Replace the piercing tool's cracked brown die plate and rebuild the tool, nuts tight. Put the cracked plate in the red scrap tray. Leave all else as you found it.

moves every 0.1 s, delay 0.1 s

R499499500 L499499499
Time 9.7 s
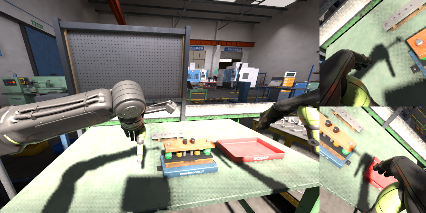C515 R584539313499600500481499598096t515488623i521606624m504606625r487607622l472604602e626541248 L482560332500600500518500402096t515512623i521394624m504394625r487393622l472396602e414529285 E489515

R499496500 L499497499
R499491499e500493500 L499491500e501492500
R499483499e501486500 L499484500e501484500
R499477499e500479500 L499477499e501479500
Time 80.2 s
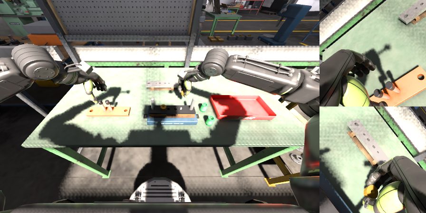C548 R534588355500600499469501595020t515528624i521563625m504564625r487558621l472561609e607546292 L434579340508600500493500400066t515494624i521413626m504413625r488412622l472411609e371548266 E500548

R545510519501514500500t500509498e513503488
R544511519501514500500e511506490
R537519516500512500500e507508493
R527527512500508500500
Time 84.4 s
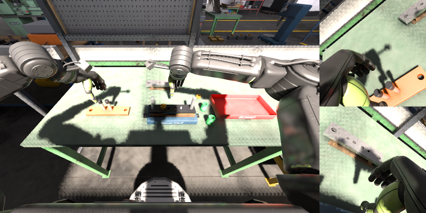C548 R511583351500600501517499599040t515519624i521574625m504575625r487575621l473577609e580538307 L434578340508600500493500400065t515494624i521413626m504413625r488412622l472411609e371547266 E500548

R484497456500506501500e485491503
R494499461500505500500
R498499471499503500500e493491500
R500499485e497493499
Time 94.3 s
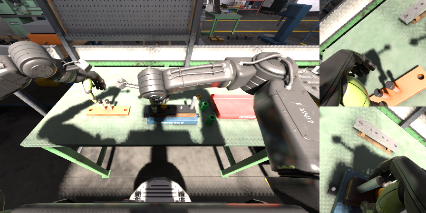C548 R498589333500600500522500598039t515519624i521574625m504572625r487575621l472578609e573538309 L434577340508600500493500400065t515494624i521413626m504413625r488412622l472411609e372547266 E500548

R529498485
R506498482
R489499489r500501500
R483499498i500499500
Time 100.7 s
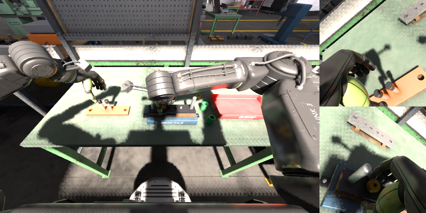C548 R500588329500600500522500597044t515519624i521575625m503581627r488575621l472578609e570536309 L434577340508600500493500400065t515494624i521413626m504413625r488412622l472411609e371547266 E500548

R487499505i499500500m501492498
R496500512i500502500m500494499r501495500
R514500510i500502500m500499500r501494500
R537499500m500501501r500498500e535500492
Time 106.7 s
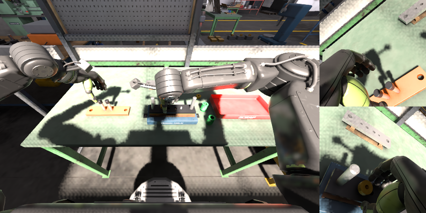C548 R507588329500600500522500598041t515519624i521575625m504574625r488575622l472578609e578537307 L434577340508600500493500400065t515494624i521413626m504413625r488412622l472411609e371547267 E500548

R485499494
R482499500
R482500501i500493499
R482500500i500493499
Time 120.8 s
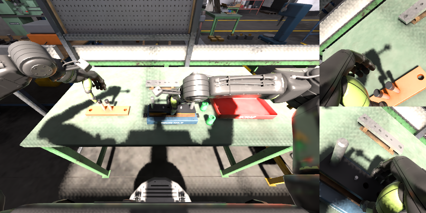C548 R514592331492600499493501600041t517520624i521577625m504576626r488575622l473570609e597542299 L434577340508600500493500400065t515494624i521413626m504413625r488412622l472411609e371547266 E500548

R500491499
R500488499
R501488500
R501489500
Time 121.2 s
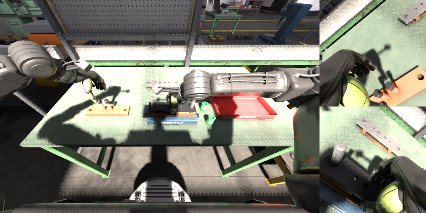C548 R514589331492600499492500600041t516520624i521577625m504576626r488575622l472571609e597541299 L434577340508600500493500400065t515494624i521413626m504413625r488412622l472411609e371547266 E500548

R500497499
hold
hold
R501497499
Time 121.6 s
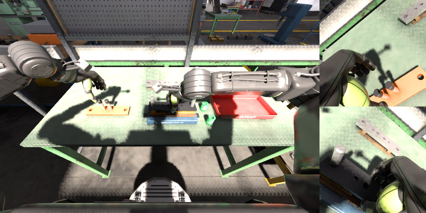C548 R514589331492600499492500600041t516520624i521577625m504576626r488575622l472571609e597541299 L434577340508600500493500400065t515494624i521413626m504413625r488412622l472411609e371547266 E500548

hold
hold
hold
R500495500500500498500
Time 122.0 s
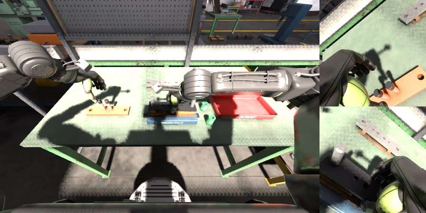C548 R514589331492600499492500600041t516520624i521577625m504576626r488575622l472571609e597541299 L434577340508600500493500400065t515494624i521413626m504413625r488412622l472411609e371547266 E500548

R500493500500500497500
R500492499
R500491499
R501491499
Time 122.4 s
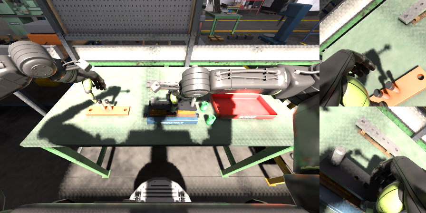C548 R514588331494600499493501600041t516520624i521577625m504576626r488575622l472571609e596539299 L434577340508600500493500400065t515494624i521413626m504413625r488412622l472411609e371547266 E500548

R501491499
R500491499
R501492499t501543483i499476494
R501492499
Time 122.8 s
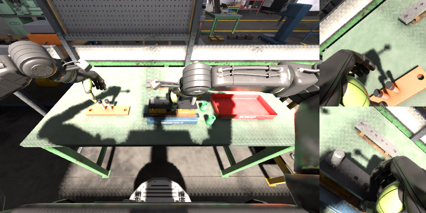C548 R514585331494600499492501600041t516520624i521577625m504576626r488575622l472571609e596538299 L434577340508600500493500400065t515494624i521413626m504413625r488412622l472411609e371547266 E500548

R501492499
R501492499
R501492499
hold
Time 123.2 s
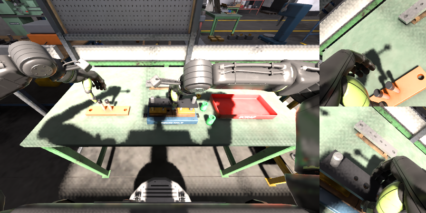C548 R514583331494600499492500600041t516520624i520577625m504576626r488575622l472571609e596537299 L434577340508600500493500400065t515494624i521413626m504413625r488412622l472411609e371547266 E500548

hold
hold
R501496499
R500495499500500498500
R500493499
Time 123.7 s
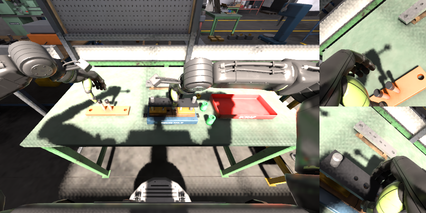C548 R514583331495600499492501600041t516520624i520577625m504576626r488575622l472571609e595537299 L434577340508600500493500400065t515494624i521413626m504413625r488412622l472411609e371547266 E500548

R500492499
R501491499
R501491499
R501492499
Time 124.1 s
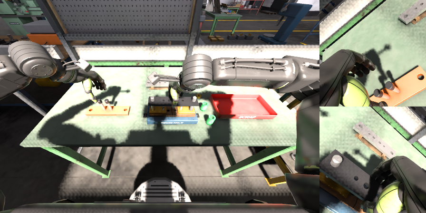C548 R514581331496600499492501600041t516520624i520577625m504576626r488575622l472571609e595535299 L434577340508600500493500400065t515494624i521413626m504413625r488412622l472411609e371547266 E500548

R501492499
R501492499
R501491499
R501491499
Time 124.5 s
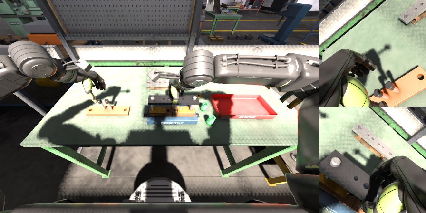C548 R514578331496600499492501600041t516520624i520577625m504576626r488575622l472571609e595534299 L434577340508600500493500400065t515494624i521413626m504413625r488412622l472411609e371547266 E500548

R501492499
R501493499
hold
hold
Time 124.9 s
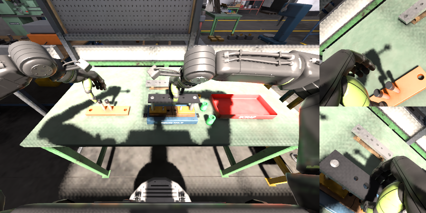C548 R514577331496600499492501600041t516520624i520577625m504576626r488575622l472571609e595534299 L434577340508600500493500400065t515494624i521413626m504413625r488412622l472411609e371547266 E500548

Rt500543482m501483494
hold
R501495499
R501491499
R500487499
R500486499
R501486500
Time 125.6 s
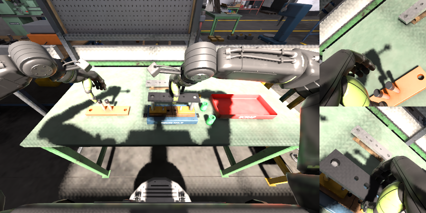C548 R514574331496600499493501600041t515520624i520577625m504576626r488575622l472571609e594532299 L434577340508600500493500400065t515494624i521413626m504413625r488412622l472411609e371547266 E500548

R502484501
R507483507e503492495
R518487520500500499500e510498493
R527493532e516506492
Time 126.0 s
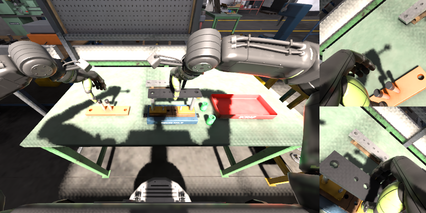C548 R516569334496600499492501600041t514520624i520577625m504576626r488576622l472571609e596530297 L434577340508600500493500400065t515494624i521413626m504413625r488412622l472411609e372547266 E500548

R532499538e517510492
R533507539e514513494
R530516537e511516496
R527526532e508518498
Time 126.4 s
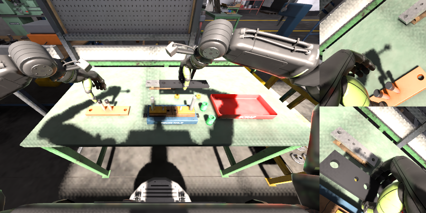C548 R529571351496600498493501600041t514520624i520577625m504576626r488576622l472571609e602536294 L434577340508600500493500400065t515494624i521413626m504413625r488412622l472411609e371547266 E500548

R524532528t503543482r501494499e508520498
R520535524501501500500e506519499
R515537517e502518501
R509534511e500517502
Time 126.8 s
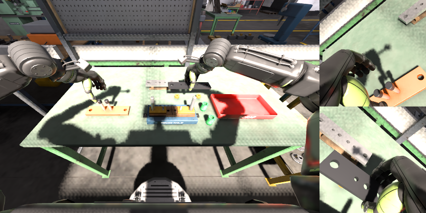C548 R539587363496600498493501600041t514520624i520577625m504577626r488576622l472571609e605545293 L434577340508600500493500400065t515494624i521413626m504413625r488412622l472411609e371547266 E500548

R504528505e500513501
R501518501
R500508498
hold
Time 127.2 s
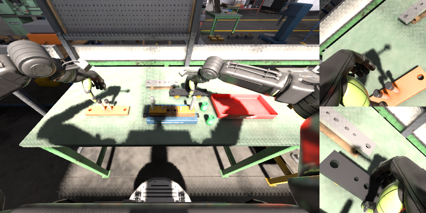C548 R541598366496600499493501600041t514520624i520577625m504577626r488576622l472571609e605549293 L434577340508600500493500400065t515494624i521413626m504413625r488412622l472411609e371547266 E500548

hold
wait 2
Rt504543482r500494500
R500495499
hold
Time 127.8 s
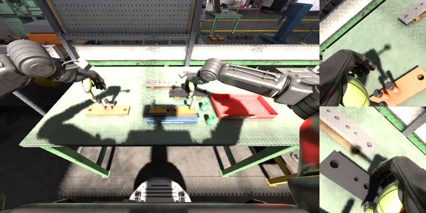C548 R540598365496600499493501600041t515520624i520577625m504577626r488576622l472571609e605549294 L434577340508600500493500400065t515494624i521413626m504413625r488412622l472411609e371547266 E500548

hold
Rr500493499
hold
hold
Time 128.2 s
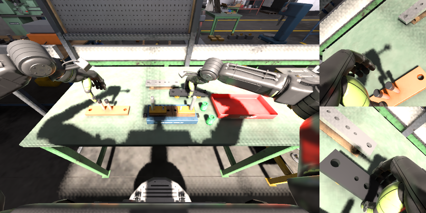C548 R540598365496600499493501600041t515520624i520577625m504576626r488576622l472571609e605548294 L434577340508600500493500400065t515494624i521413626m504413625r488412622l472411609e371547266 E500548

R499498498500500499500
R499500498500501498500
R500502498501501497500
R500502499501501497500
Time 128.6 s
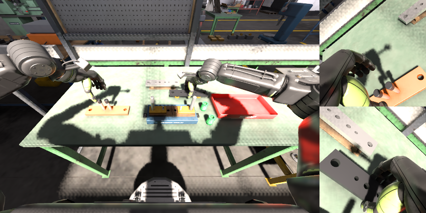C548 R540599365499600499494501600041t515520624i520577625m504576626r488576622l472571609e604549294 L434577340508600500493500400065t515494624i521413626m504413625r488412622l472411609e371547266 E500548

R500501499
R500501499
R501501499
R501501499
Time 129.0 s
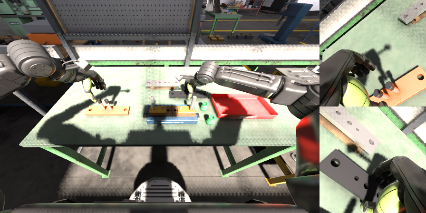C548 R540601365500600499495501600041t515520624i520577625m504576626r488575622l472571609e604549295 L434577340508600500493500400065t515494624i521413626m504413625r488412622l472411609e371547266 E500548

R500502498
R500504498
R500497499
hold
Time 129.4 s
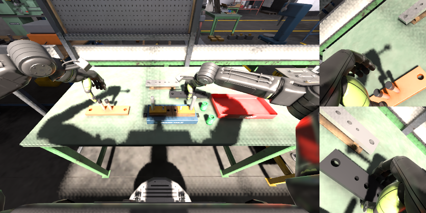C548 R540601366500600500495500600041t515520624i520577625m504576626r488575622l472571609e603550295 L434577340508600500493500400065t515494624i521413626m504413625r488412622l472411609e371547267 E500548

hold
hold
R501497498
hold
Li500499500m500501500
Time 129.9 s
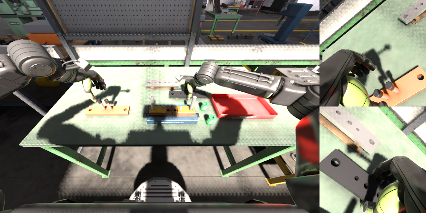C548 R540601365500600499495501600041t516520624i520577625m504576626r488575622l472571609e604550295 L434577340508600500493500400065t515494624i521413626m504413625r488412622l472411609e371547266 E500548

Lt500504501i499495501m500512496r500505499
Lt500510501i497488500m501530484r500524492l502516501
Lt500515499i495485498m502537465r501543470l505540490
Lt500514498i495488497m502529456r502539453l507549464
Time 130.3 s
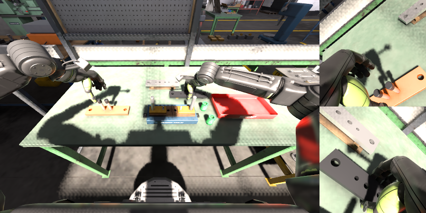C548 R540601365500600499495501600041t516520624i520577625m504576626r488575622l472571609e604550295 L434577340508600500493500400066t515501625i519404626m504436615r488429617l474422611e371547266 E500548

Li497493498r502521459l503530452
Lr501505478l501509465
Lm500501495r501501494l500499486
Lm500500498r500500498
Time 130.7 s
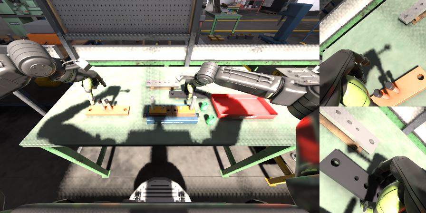C548 R540601365500600499495501600041t516520624i520577625m504576626r488575622l472571609e604550295 L434577340508600500493500400072t515512623i515394624m506457576r490460570l478462563e371547266 E500548

Rt502541484i500477495m500484495 Lt500498501i500503501r500499496l500499497
R500499499t500521495i500489498m500492498r500497500 L505499498500500497500t500483502i500517502l500499497
R500500499t500499500i500501500m501500500r500501500 L512500496500499493500t500484501
Rt500498500i500502500m501502500r500503500l500503500 L520501495500499489500t500488500
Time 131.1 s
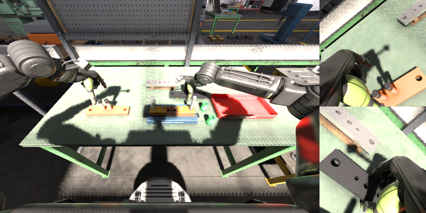C548 R540601366500600500495500600043t516519625i520578625m504577626r488576622l472571609e604550295 L436577339513599500493500400054t515501625i515409626m506456574r490460566l478461560e371547266 E500548

Rt500496500i500504500m500504500r500505500l500505500 L527501493500499484500
R501499498t500487499i500511500m500511499r500511499l500515500 L532501492500499481500t500488499i500514500
R501498498t500484499i500515500m500514499r500512499l500517499 L533502492499498481500t500498498i500502500
Rt500489500i501508500m500508500r500508499 L534503492499498481500t500502499i500498499
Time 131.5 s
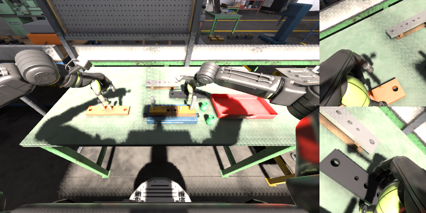C548 R540601365500600500495500600066t516507624i520589626m504587625r488586622l472586609e604550295 L450578336538593499496501400037t515490625i515419626m506456574r490460566l479461560e371550266 E500548

R501498499t499497500i501500500m500502500r500503500 L536503492500498481500
R501492500 L535505492500498481500t500503500i500497500
R500484500500500501500t500502500m500499500 L534507492500499481500
R498472497500500502500 L526509494500499484500
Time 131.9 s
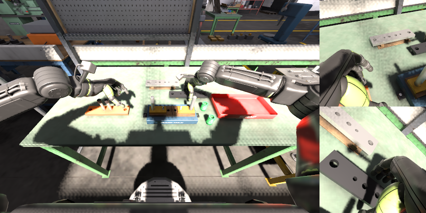C548 R540598366500600499495500600070t515504624i521589626m504590626r488589622l472591608e604549295 L466580333562578499498500400046t515495624i515412625m506456574r490460566l479461560e371554267 E500548

R496460493500500503500 L516510496500499489500
R491456487500500503500 L508507497500500494500
R486459479500500503500e499480498 L503503498500500498500
R481463473500500503500e498480498
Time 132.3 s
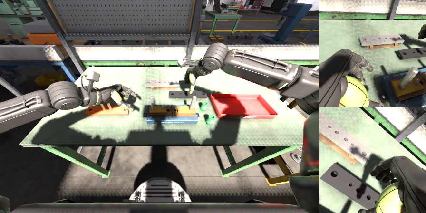C548 R536581360495600500495500600069t515505624i521589626m504589626r488589622l472591608e604542294 L471583332571571499499500400046t515495625i515412626m506456574r490460566l479461560e371557267 E500548

R478466470500500503500e496482499 L500499499e500496499
R475473466499499503500e495486501
R473481463499499503500e494488502
R472490461500500503500e493490503
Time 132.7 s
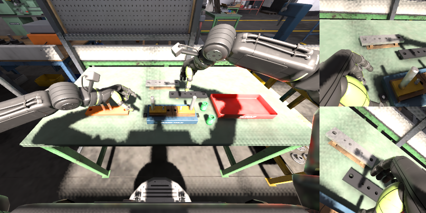C548 R525570346491600499494500600069t515505624i521589626m504589626r488589622l472591608e602535294 L471583332571571499499500400046t515495625i515412626m506456574r490460566l479461560e371555267 E500548

R472495460500500504500
R476507466
R484524477499499502500
R492531488
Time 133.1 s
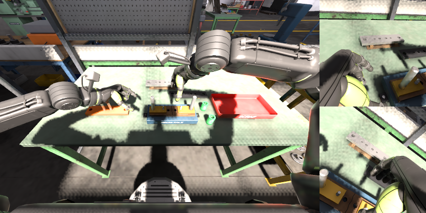C548 R515573332487599500494500600069t515505624i521589626m504589626r488589622l473591608e599534297 L471583332571571499499500400046t515495625i515412626m506456574r490460566l479461560e372555267 E500548

R498527495
R501516498
R501506498
hold
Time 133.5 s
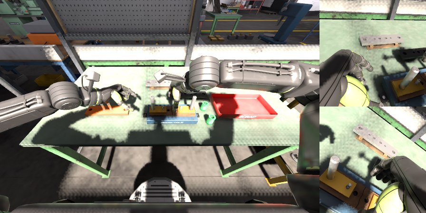C548 R514582331487599499494500600069t515505624i521589626m504589626r488589622l472591608e599539297 L471583332570571499499500400046t515495625i515412626m506456574r490460566l479461560e371555267 E500548

hold
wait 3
R502500500
hold
hold
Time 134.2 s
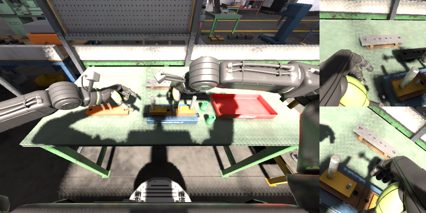C548 R514582331487599499494500600069t515505624i521589626m504589626r488589622l472591608e599539297 L471583332570571499499500400046t515495625i515412626m506456574r490460566l479461560e371555267 E500548

R501500499 L502499499
R501508499 L508502499
R500518499e502507501 L516506499
R501525499e501509501 L522510499
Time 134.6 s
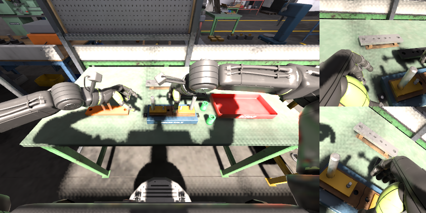C548 R514586331487599499494500600069t515505624i521589626m504589626r488589622l472591608e599541298 L474584332570571499499500400046t515495625i515412626m506456574r490460566l479461560e373556270 E500548

R501527498501500500500 L525511499
R501523498 L526511499
R500515498 L525511498
R500507499 L523511499
